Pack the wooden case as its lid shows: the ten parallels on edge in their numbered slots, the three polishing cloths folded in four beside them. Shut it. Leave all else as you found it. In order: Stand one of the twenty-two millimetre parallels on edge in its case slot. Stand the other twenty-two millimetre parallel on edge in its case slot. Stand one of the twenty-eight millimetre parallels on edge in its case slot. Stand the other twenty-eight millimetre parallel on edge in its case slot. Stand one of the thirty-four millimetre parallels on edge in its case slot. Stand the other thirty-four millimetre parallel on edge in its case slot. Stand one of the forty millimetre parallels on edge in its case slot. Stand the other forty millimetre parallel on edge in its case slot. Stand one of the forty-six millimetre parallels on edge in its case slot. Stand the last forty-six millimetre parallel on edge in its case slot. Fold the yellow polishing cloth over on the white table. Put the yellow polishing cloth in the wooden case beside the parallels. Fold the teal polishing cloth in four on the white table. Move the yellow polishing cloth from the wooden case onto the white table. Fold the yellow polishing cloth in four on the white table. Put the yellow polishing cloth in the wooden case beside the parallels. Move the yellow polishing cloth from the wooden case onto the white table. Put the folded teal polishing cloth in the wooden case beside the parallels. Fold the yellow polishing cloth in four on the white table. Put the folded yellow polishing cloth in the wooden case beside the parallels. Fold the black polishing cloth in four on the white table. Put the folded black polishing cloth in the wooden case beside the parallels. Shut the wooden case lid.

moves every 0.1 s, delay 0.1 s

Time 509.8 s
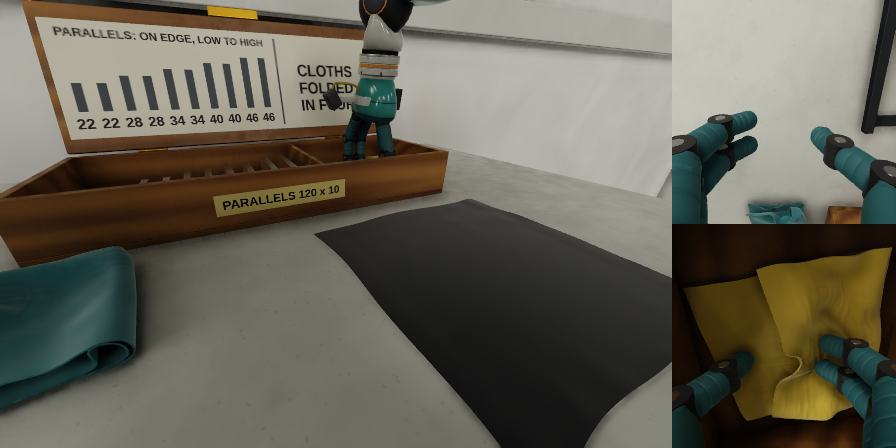C526 R514532373496599509458490590062t500462645i512542647m488540647e571450321 L377503252500600500458500591044t500531646i512470647m488470646e376436178 E475526

R499502502t500484499i500499500m500504500
R499501502499500500500t500498501i500497501m500496501
R499500503t500520501i500489500m500484501
R499501503t500536497i500480498m500477499
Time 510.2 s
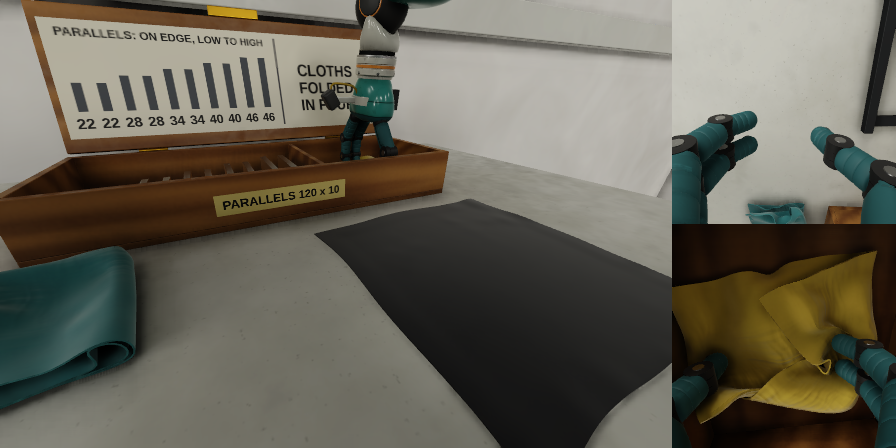C526 R514532373496600507458493590086t500445644i512547647m488549646e568451322 L377503252500600500458500591044t500531646i512470647m488470646e376436178 E475526

R499501503500500499500t500543491i500473496m500471496
R498501503499500499500t500533491i500476496m500475496
R498500503t500518495i500483496m500482496
R499500503t500505501i500491499m500491499
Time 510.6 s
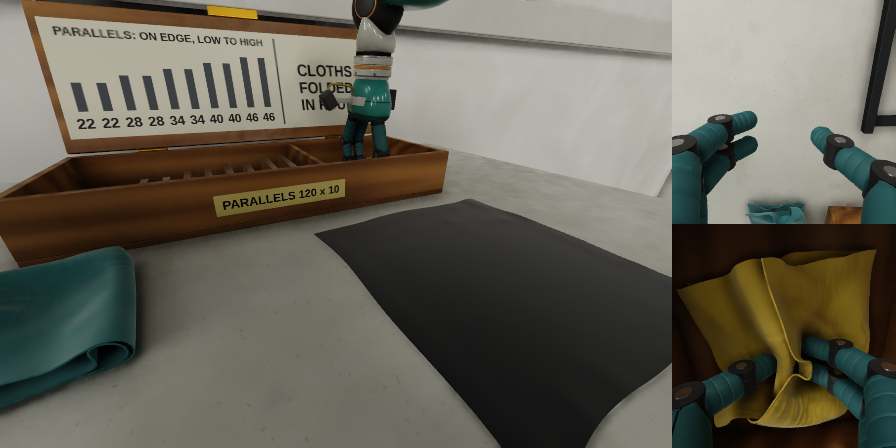C526 R513532375497600506458494590014t500489637i512520643m488520643e566451322 L377503252500600500458500591044t500531646i512470647m488470646e376436178 E475526

R499500503t500497505i500498502m500498502
R499500503t500494506i500502503m500501503
R499496502m500502502
R500492500m500501501e498493500
